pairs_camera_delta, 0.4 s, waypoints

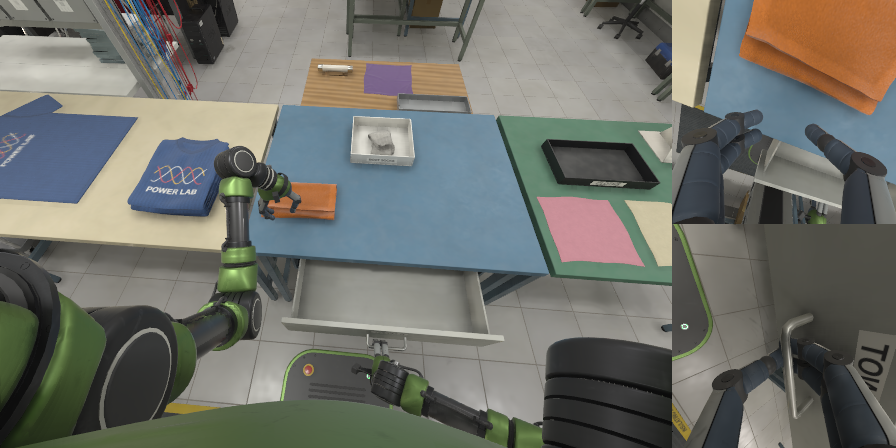R 135 392 845, 6 -20 98, 6 -98 -20, 0, tips 0 -2 142, 12 3 144, -12 3 145. L -168 -39 822, 0 52 85, 97 -21 13, 46, tips 0 32 145, 12 -31 147, -12 -32 146. Base. Camera 1601, 0 -51 -86

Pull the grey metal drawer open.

R: position x=-4 y=+32 z=-22 rotation rx=-1.3 ry=-0.2 rz=+0.1 thumb thumb_x=+0 thumb_y=+21 thumb_z=-14 index index_x=+0 index_y=-17 index_z=-10 middle middle_x=+0 middle_y=-20 middle_z=-12 | L: position x=+0 y=+0 z=+0 rotation rx=+0.0 ry=+0.1 rz=-0.1 grip=-1 thumb thumb_x=+0 thumb_y=+0 thumb_z=+0 index index_x=+0 index_y=+0 index_z=+0 middle middle_x=+0 middle_y=+0 middle_z=+0 | base forward=+0 left=+0 turn_left=+0.0
